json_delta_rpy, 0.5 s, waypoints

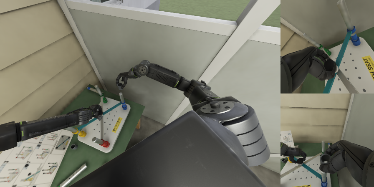R 518 -110 364, -18 59 -78, 96 29 0, 27, tips 13 16 104, 20 55 105, 5 57 105, -8 36 47, -18 35 43. L 495 91 196, -1 1 -100, -91 42 1, 33, tips 13 -16 104, 20 -62 105, 5 -61 105, -8 -34 52, -17 -33 47. Base. Camera 116 -35 834, 49 -28 -82, -49 -87 0

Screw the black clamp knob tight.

{"right": {"position": {"x": 0.2, "y": -0.3, "z": 0.0}, "grip": 0.14, "thumb": {"thumb_x": 1.4, "thumb_y": 15.0, "thumb_z": -3.0}, "index": {"index_x": -0.8, "index_y": -5.7, "index_z": -1.3}, "middle": {"middle_x": -0.5, "middle_y": -7.2, "middle_z": -2.6}, "ring": {"ring_x": -0.1, "ring_y": 0.1, "ring_z": -0.3}, "little": {"little_x": 0.5, "little_y": -0.8, "little_z": 0.6}}, "left": {"position": {"x": -1.0, "y": -0.3, "z": 1.1}, "rotation": {"roll": -0.5, "pitch": -0.7, "yaw": -73.6}, "grip": 0.23, "thumb": {"thumb_x": 1.4, "thumb_y": -20.2, "thumb_z": -4.8}, "index": {"index_x": -1.1, "index_y": 11.6, "index_z": -2.2}, "middle": {"middle_x": 0.1, "middle_y": 10.6, "middle_z": -3.1}, "ring": {"ring_x": 0.0, "ring_y": 0.1, "ring_z": -2.5}, "little": {"little_x": -0.1, "little_y": 0.0, "little_z": -2.5}}}
